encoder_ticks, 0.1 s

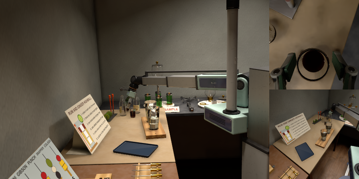R joints -26 86 237 241 23 -76 -68, 885 513 42, -1 42 -91, 100 1 0, 68. Torso joints 685. Base. Camera -1237 1023 614, 95 -26 -20, -28 -96 -6
1747,3026,237,241,2311,1185,1274,68,685,0,0,2048

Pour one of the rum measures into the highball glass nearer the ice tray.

1745,3021,237,241,2311,1192,1273,68,685,0,0,2048
